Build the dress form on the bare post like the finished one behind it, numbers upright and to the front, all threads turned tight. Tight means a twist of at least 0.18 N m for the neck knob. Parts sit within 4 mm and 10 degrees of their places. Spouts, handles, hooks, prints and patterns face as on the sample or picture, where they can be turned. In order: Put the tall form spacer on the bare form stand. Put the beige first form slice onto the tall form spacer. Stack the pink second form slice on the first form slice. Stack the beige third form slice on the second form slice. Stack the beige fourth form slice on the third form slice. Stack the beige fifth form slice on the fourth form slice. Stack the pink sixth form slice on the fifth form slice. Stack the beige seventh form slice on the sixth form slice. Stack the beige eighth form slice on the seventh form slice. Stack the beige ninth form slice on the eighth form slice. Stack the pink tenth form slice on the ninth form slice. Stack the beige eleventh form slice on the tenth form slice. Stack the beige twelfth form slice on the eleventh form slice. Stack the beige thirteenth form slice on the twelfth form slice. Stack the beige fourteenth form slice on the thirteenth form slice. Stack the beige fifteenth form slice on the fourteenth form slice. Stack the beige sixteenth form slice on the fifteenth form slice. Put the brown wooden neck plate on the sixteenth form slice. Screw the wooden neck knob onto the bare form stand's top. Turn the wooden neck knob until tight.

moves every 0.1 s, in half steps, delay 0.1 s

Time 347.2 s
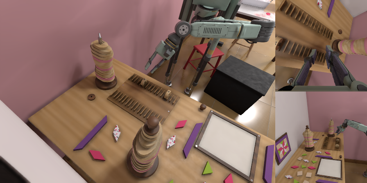C549 R528631407450584480414455524028e649576420

R588554451510538447500e485506492
R580552454508536450500e474498490
R570546459506532454500e468498487
R562542465505528459500e464498486
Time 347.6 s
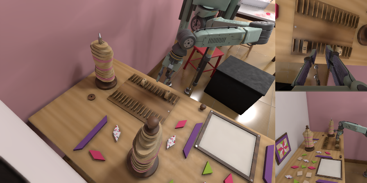C549 R545642397478597495412483545028e648578419

R548538471504522466500
R537532477503516473500
R521526486501508484500
R508520494
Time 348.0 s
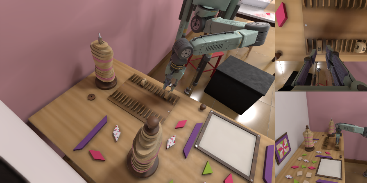C549 R555649392499600500418499557028e642578417

hold
hold
R499500501
hold
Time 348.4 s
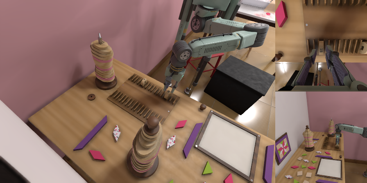C549 R555651392500600500418500557028e641579416

hold
hold
R500508500500500500497
R500518500
R500526500
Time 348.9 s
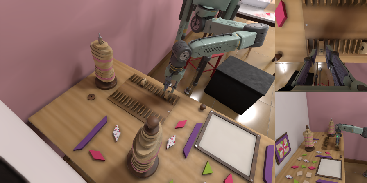C549 R555652392500600499418500557026e641580416

R500526500e497508497
R500520500
R500512500
R500506500
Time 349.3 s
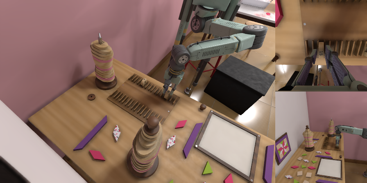C549 R555657392500600499418501557025e641582416

hold
hold
R500500500500500500483
hold
hold
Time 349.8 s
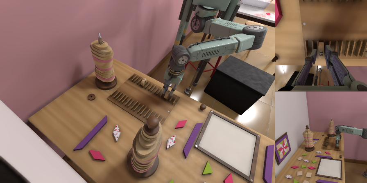C549 R555657392500600499418500557024e641582415

hold
hold
hold
hold
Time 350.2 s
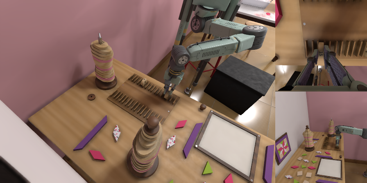C549 R555657392500600500418500557016e641582415

hold
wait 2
R500492500
R500478500
R500458500
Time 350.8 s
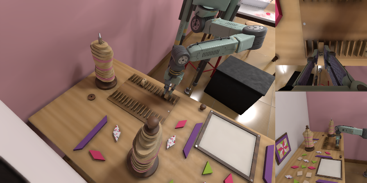C549 R555657392500600500418500557015e641582415

R499440501500500503500e502470510
R490428505499492510500e513468515
R481422509497484521500e528472520
R467424516494476533500e540502515
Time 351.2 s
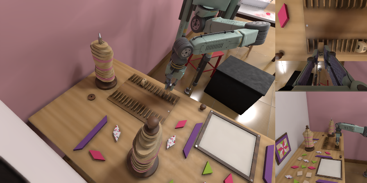C549 R554645392497600499417498556015e642577417

R457418518492472541500e550522513
R449420521492468547500e547524513
R439418526492464550500e540506518
R431418532491464551500e528492517
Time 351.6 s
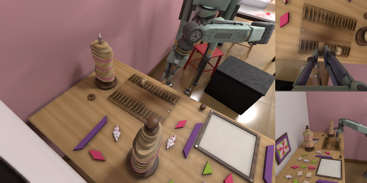C549 R546629396472596491411478540015e651578421

R425420532491464551500e515486513
R418422534493464553500e502478510
R410424537493464553500e481492494
R401428540490464553500e456502477
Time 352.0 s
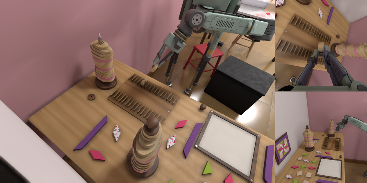C549 R531613402445579474417448519015e654575424

R397432539490462553500e432500468
R391436539491462554500
R389438539491462554500e377494463
R386444539490462553500e345522456
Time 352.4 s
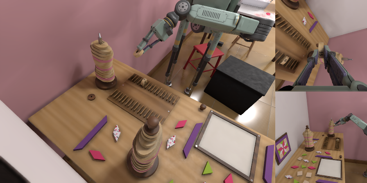C549 R510599410430554453438422504015e641574418

R387450538490462553500e323528469
R391460536491464549500
R394464536491466546500
R401474534492470541500
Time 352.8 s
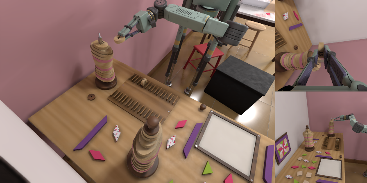C549 R488588418430524433469405497015e608577412

R412486528493474534500
R425496523494480527500
R441504517495486520500e417510532
R466510510
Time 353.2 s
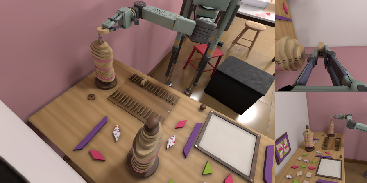C549 R469584424440504420495400499015e578580419

R490512502
R501510499
hold
R500502500500498500500
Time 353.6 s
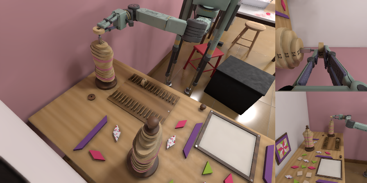C549 R465586425442500418500400500015e573581421

hold
hold
hold
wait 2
R500506500
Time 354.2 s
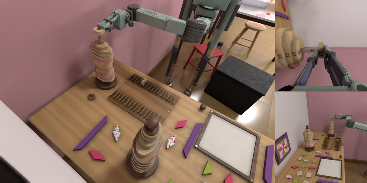C549 R465586425443500418500400500015e572581421

R499516499501502499500
R499524499
R500526500
R500526500
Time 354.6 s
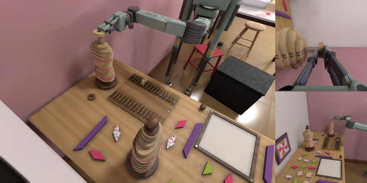C549 R465590425442501418499400499015e572582421

R500526500
R500528500
R500526500
R500522500
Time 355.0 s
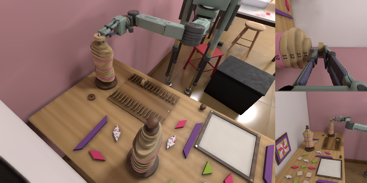C549 R465595425442501418499400499015e572585420

R500514500
hold
hold
hold
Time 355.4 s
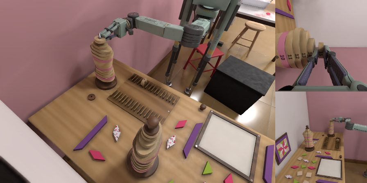C549 R465597425442501418499400499015e571587420

R500498500500500500510
R500498500500500500505
hold
hold
hold
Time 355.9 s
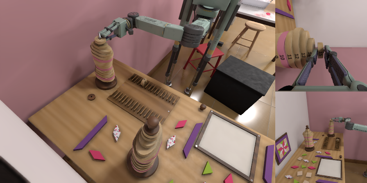C549 R465597425442501418499400499020e571587420

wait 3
R505500507e496494504
R509500514e496494504
R515500525e497494503
R521500530e499496501
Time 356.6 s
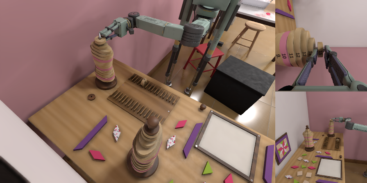C549 R466597427442501418499400499020e571586420

R527504530501506493500
R531508525502512483508
R533514517504518474500
R535520513506522467500
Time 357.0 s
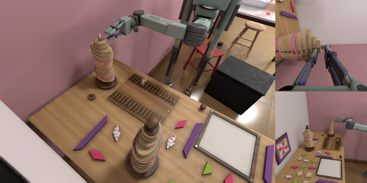C549 R472598433438507422491400498022e574585419

R537526507507528460500
R541530502508532456500
R545536498509534451500e598480478
R548542495510536450500e600480485
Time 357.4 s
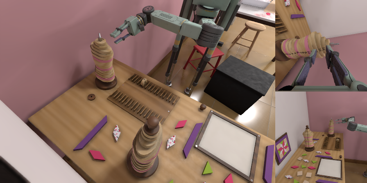C549 R480604434429530436463407499028e589582414

R550548489510536447500
R555552485510536447500
R556554480510536450500
R556558478510538450500
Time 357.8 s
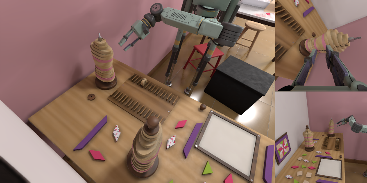C549 R490614432432559458432427507028e608578412

R558562475510538450500
R560566473510538447500
R561570469510538447500
R558568469509538449500
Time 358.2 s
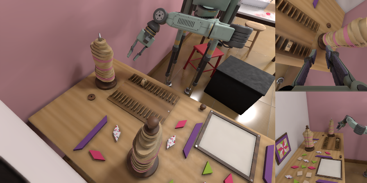C549 R502627427449583479415453523028e619579412

R557568468509536449500
R554566471509536449500e471510496
R547562472508534453500e466508496
R543556474505530459500e464508497
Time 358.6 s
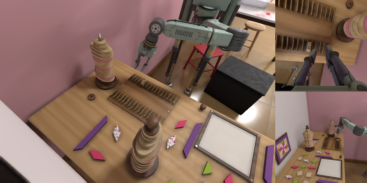C549 R514641420478597495412483544028e618583411

R534550477504524466500e467510497
R527544482503518473500
R514530491502510486500
R506520497
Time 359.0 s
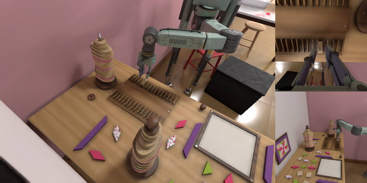C549 R520650416500600500418500557028e611585410

R500510500
hold
hold
hold
R499508499500500500497
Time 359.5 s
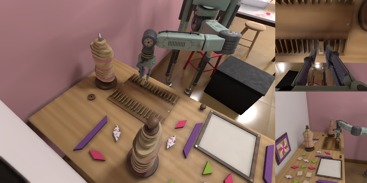C549 R521652416500600500418500558028e610587410

R499516499
R499522499
R500522500
R500516500
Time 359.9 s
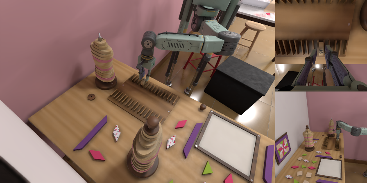C549 R520655416500600500418500558025e610588409

R500510500
hold
R500502500
R500500500500500500483
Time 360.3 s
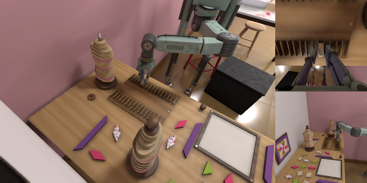C549 R520657416500600500418500558025e610590409

hold
hold
hold
R500502500
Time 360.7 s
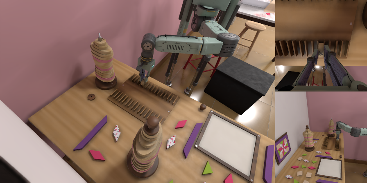C549 R520657416500600500418500558016e610590409

hold
hold
hold
hold
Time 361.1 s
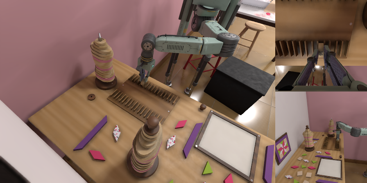C549 R520658416500600500418500558015e610590409

hold
R500492500e500486503
R500478500e503484503
R500456500e502478504
R500440500499498501500e506472505
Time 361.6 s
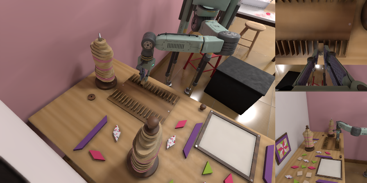C549 R520655416500600500418500558015e610588410

R494430500496492510500e517466508
R489426503497486521500e531470507
R482422502496478531500e547474508
R479420502495472538500e553480507
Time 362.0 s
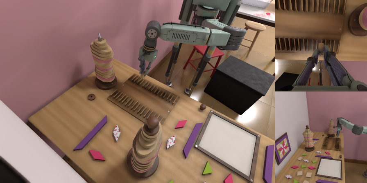C549 R519640416491600497415493552015e614582411

R472418501492468544500e554484509
R468418503492466547500e550484510
R461420505491466551500e543482512
R455420505491464551500
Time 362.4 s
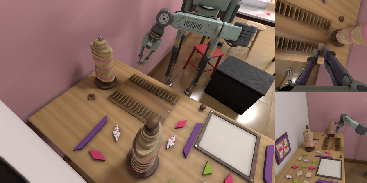C549 R513623417462591487411468532015e624578413

R451418507491464551500
R447420508491464551500
R442424510491464551500e477510493
R437426510490464553500e454518488
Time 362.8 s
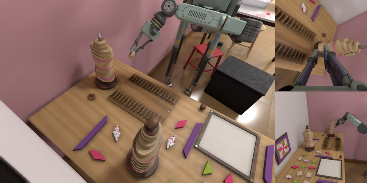C549 R503607418438572468422439514015e628574415

R431430510490462553500
R433436512490462553500
R431440513490462553500
R431448513490464553500
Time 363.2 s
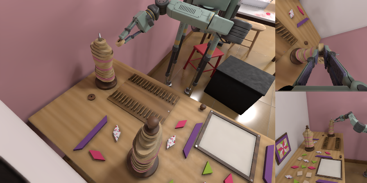C549 R489593420428543446448415502015e616575413

R431456513490464550500
R434466513492466547500
R436478514493470543500
R440490513493474537500e392512532
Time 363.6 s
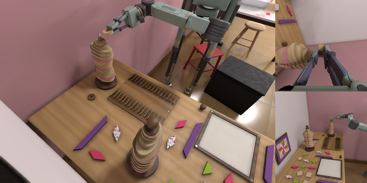C549 R475584423433515427480402498015e593576415

R450502511493480529500
R461508510495486520500
R478514507498492511500
R493514502
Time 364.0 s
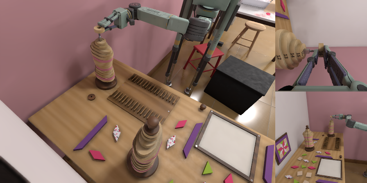C549 R465585425442500419499400500015e574579421

hold
hold
hold
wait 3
R499508501
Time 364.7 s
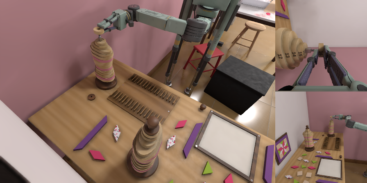C549 R465586425442500418500400501015e572580421

R499516501501500499500
R497526500
R500526500
R500524500
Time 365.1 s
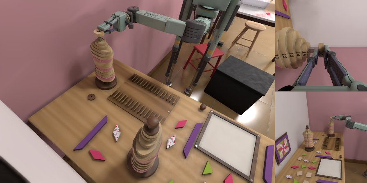C549 R465590425442501418499400500015e572582421

R500520500
R500514500
R500508500
hold
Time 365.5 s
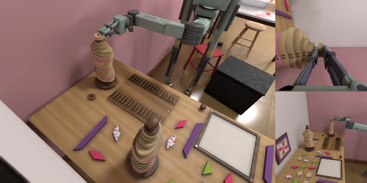C549 R465593425442501418499400500015e571584421

hold
R500500500500500500510
R500500500500500500505
hold
hold
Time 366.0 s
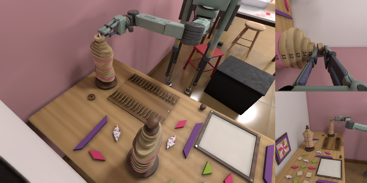C549 R465594425442501418499400500020e571584421

hold
hold
R505500507e501490501
R509500514
R512496519
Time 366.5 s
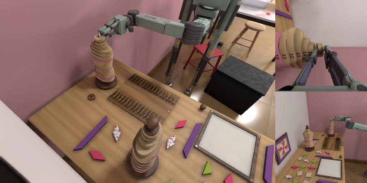C549 R465593426442501418499400500020e571584421

R514492518
R509480514
R505472507
R502472504
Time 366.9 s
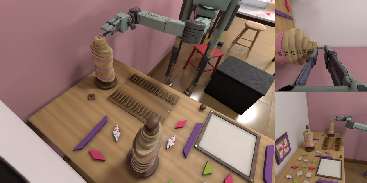C549 R467591429442501418499400500020e572582421

R500482500
R500490500
hold
hold
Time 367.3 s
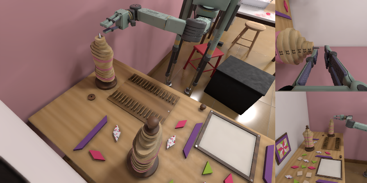C549 R467587430442501418499400500020e572580422

hold
R503490506
R510478512501500499500
R516464518510500492500
R519460518521500486540e509474505
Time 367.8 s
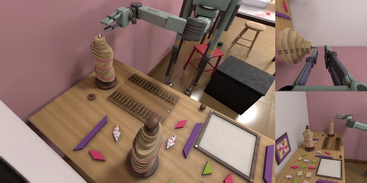C549 R469585431442502418498400499020e572579422

R522456517529500480540
R525454517534500477540
R525458517534500477500
R521464516529500480500
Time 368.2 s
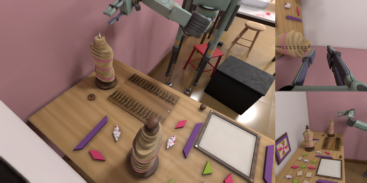C549 R474575435444527421484404478041e574575423

R516476512516500488500
R510484509
R504494504
hold
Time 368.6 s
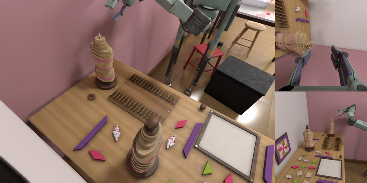C549 R477571437447539425477408469062e573572424

hold
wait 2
B503500500
B511498500
B523496500
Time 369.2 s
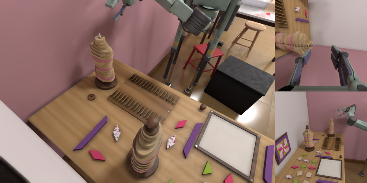C549 R476571437447538425477408469062e573572424

B536493501
B547491501
B555490501
B561489501
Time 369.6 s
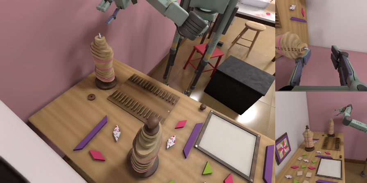C549 R467571424447539425477408469062e565572413

B566488501
B567488501
B566488501
B564488501
